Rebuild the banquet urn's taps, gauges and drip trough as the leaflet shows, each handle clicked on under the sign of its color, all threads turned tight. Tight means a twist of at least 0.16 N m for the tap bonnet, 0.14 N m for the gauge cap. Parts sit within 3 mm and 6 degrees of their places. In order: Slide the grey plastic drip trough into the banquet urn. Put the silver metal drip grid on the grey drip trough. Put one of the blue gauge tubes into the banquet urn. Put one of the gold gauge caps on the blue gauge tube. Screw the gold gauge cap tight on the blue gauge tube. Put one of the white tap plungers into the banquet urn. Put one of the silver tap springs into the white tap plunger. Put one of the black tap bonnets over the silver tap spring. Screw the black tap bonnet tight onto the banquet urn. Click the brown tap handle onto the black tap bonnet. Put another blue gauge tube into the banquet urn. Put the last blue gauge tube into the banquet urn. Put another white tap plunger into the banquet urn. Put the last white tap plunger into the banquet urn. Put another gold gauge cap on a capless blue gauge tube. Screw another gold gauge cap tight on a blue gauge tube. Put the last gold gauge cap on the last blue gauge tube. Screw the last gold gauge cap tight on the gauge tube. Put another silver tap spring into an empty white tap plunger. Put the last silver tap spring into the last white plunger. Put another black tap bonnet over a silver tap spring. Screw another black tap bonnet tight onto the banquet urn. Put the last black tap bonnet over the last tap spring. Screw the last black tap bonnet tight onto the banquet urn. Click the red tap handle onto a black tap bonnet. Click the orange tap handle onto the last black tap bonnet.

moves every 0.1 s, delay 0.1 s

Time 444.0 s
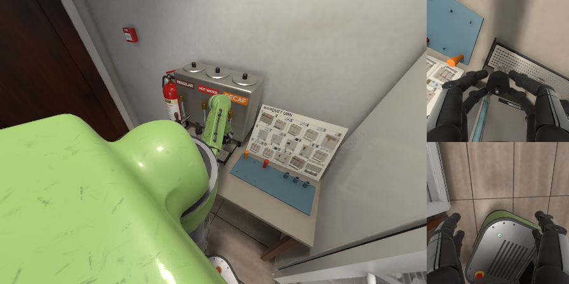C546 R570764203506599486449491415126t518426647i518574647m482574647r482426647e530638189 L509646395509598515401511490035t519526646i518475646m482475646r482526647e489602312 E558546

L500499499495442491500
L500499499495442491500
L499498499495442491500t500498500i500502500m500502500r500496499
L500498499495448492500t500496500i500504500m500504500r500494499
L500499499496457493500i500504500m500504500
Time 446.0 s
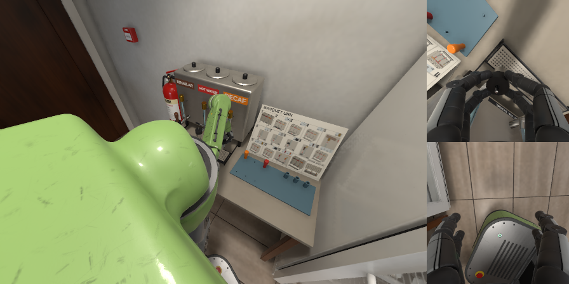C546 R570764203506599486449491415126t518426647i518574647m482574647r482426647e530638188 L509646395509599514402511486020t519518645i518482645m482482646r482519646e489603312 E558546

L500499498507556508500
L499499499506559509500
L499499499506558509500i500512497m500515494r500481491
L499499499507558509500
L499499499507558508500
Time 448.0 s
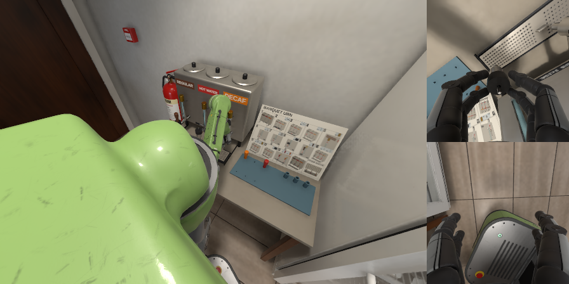C546 R570764203506599486449491415126t518426647i518574647m482574647r482426647e530638189 L509646395509598515451491587033t519525646i518476645m482476646r482526647e489609314 E558546

L499499499494442491500m500498501
L499499499495442491500i500499501
L499499499495442491500i500499501
L500499498494442491500
L500498499494442491500
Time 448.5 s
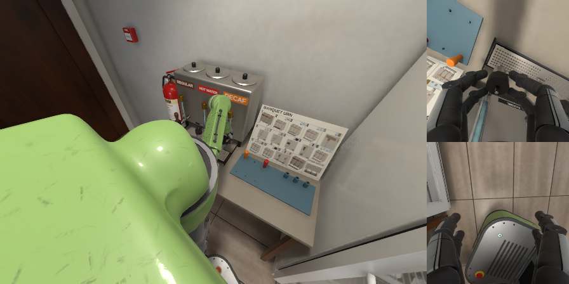C546 R570764203506599486449491415126t518426647i518574647m482574647r482426647e530638189 L509646395509598515400509501036t518526646i518474647m482474647r482526647e489603312 E558546

L500499499495442492500
L500499499495441491500
L500499499495442491500t500498500i500503500m500503500r500496500
L499498499495449492500t500495500i500505500m500505500r500494500
L499499499496457493500i500505500m500506500
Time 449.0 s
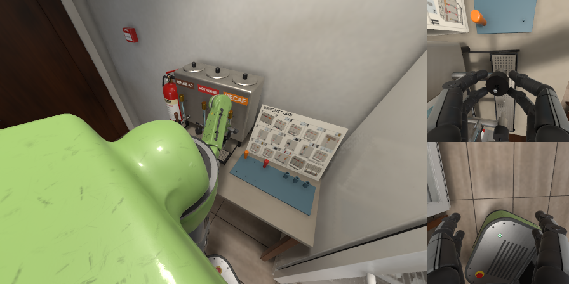C546 R570764203506599486449491415126t518426647i518574647m482574647r482426647e530638189 L509646395508598515451518414034t518525646i518475647m482476647r482524647e489598311 E558546

L499499499497468495500t500495500i500505500m500505500r500495500
L500499499498482497500t500499500i500502499m500502499r500498499
L500499499501512502500t500495498i500508497m500509497r500491497
L500499499504541506500t500490496i500516494m500516494r500484494
L500499498506556508500t500492497i500513495m500514495r500485494
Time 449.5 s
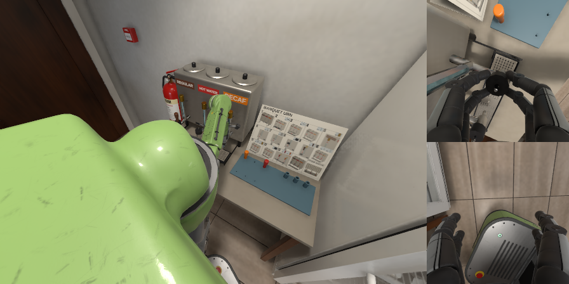C546 R570764203506599486449491415126t518426647i518574647m482574647r482426647e530638189 L509646395508599515462517409022t518519646i518481646m482481646r482519646e489599311 E558546

L500498498506559509500t500492498i500513496m500515495r500484494
L500498498506559509500t500491497i500515495m500516494r500482493
L500498499506559509500t500490496i500517494m500519492r500480492
L500498499506558509500i500516494m500518492
L500498498506558509500
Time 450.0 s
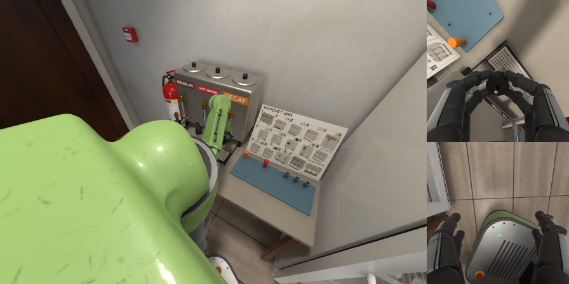C546 R570764203506599486449491415126t518426647i518574647m482574647r482426647e530638188 L509646395509598515403512481020t519518645i518482645m482482646r482519646e489603312 E558546

L499498498506558509500i500515495
L499498498507559509500
L499498499507558508500
L499498499507559508500
L499498499507558509500i500513496m500515493r500479490
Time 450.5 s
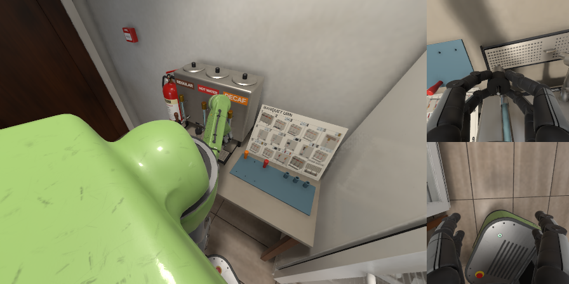C546 R570764203506599486449491415126t518426647i518574647m482574647r482426647e530638189 L509646395510599513435496576020t519519645i518483644m482483646r482519647e489607314 E558546

L500498499508558509500
L500498499507558508500
L500498499507558508500t499492497i500510497m500510496r500483493
L500497500507552507500t500497499i500503500m500503500r500494498
L500497499506543506500t500500499i500499500m500499501r500501500
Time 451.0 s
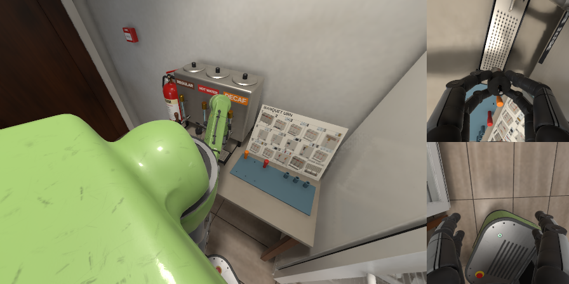C546 R570764203506599486449491415126t518426647i518574647m482574647r482426647e530638189 L509646395509599513541484590021t519520646i518483644m482483644r482519647e490613316 E558546

L500498499505532504500t500501500i500499500m500499501r500502500
L500499499503518502500t500502500i500499500m500498501r500502500
L499500499499488498500t500502500i500499499m500498500r500503500
L500500499496459494500t500503500i500498499m500496500r500503500
L500500499495444492500m500497500
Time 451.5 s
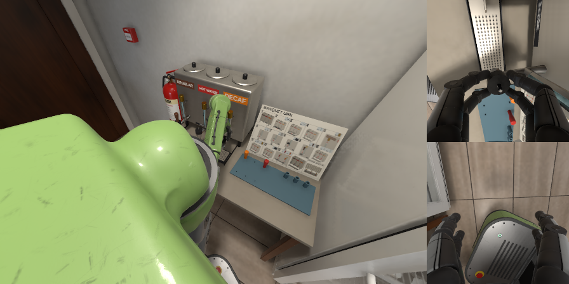C546 R570764203506599486449491415126t518426647i518574647m482574647r482426647e530638189 L509646395509599514553483583027t519522646i518480645m482480645r482523647e490614316 E558546

L500499499495442492500
L500499499495442491500t500499500
L500499498495441491500t499500500i500499501m500498501r500503500
L499499499494442491500
L499499499494442491500t500502501i500498502m500497501r500502500
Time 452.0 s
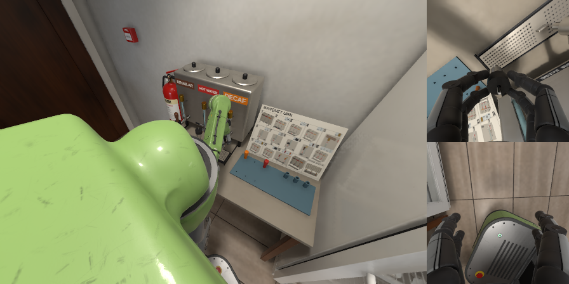C546 R570764203506599486449491415126t518426647i518574647m482574647r482426647e530638189 L509646395509598515452491587030t519523646i518477645m482478645r482525647e489609314 E558546

L499499499495442491500t500502501i500498502
L500499499495442492500i500498501m500498501
L500499499494442491500
L500499499494442491500i500499500m500499500r500499499
L500499498495441491500t500501500
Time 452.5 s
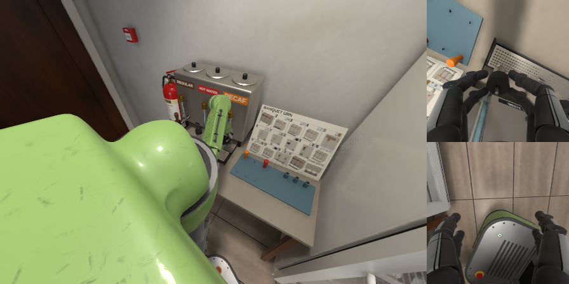C546 R570764203506599486449491415126t518426647i518574647m482574647r482426647e530638189 L509646395509598515400509501034t519525647i518475646m482475647r482527647e489603312 E558546

L500499498495441492500
L499499499495441491500
L499498500495443491500t500497500i500503500m500502500r500498500
L499499499495449492500t500495500i500505500m500504500r500496500
L500499499496457493500t500495500m500504500r500496500
